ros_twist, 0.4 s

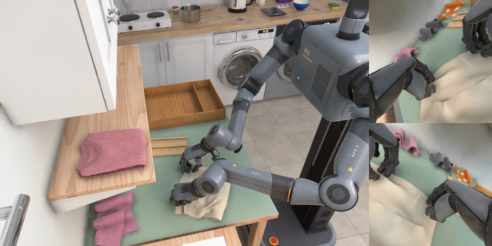R 574 9 835, 5 6 -100, 94 -34 3, 8, tips 18 38 121, 25 62 123, 6 64 123, -14 62 121. L 628 153 835, -1 -7 -100, -93 37 -2, 8, tips 18 -37 121, 25 -62 123, 6 -61 123, -13 -41 59. Base. Camera 681 720 1699, -9 -76 -64, -99 16 -5

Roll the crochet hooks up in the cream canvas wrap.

right_twist: {linear: {x: 0.000, y: 0.000, z: 0.000}, angular: {x: 0.00, y: 0.00, z: 0.00}}
right_gripper: {position: 0.023}
right_thumb: {thumb_x: -0.002, thumb_y: -0.020, thumb_z: 0.001}
right_index: {index_x: 0.000, index_y: 0.010, index_z: 0.002}
right_middle: {middle_x: 0.000, middle_y: 0.007, middle_z: 0.001}
right_ring: {ring_x: -0.002, ring_y: 0.014, ring_z: 0.000}
left_twist: {linear: {x: 0.000, y: 0.000, z: 0.000}, angular: {x: 0.00, y: 0.00, z: 0.00}}
left_gripper: {position: 0.023}
left_thumb: {thumb_x: -0.002, thumb_y: 0.016, thumb_z: 0.003}
left_index: {index_x: 0.000, index_y: -0.011, index_z: 0.002}
left_middle: {middle_x: 0.000, middle_y: -0.011, middle_z: 0.006}
left_ring: {ring_x: 0.000, ring_y: 0.002, ring_z: 0.015}
cmd_vel: {linear: {x: 0.000, y: 0.000}, angular: {z: 0.000}}
